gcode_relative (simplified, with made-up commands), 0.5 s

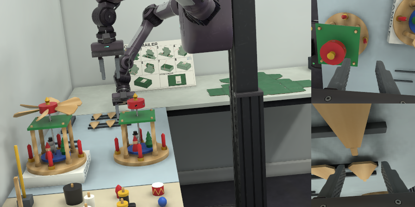R 415 -210 23, -1 64 -77, -100 -1 0, 58. L 421 267 323, 0 0 -100, 100 -1 0, 40. Base. Camera 290 1902 649, -1 -96 -26, -100 3 -9

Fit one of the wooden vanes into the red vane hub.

T1 G91 G1 X-0.3 Y2.6 Z-3.4 A0.0 B0.1 C-0.5 S35.8
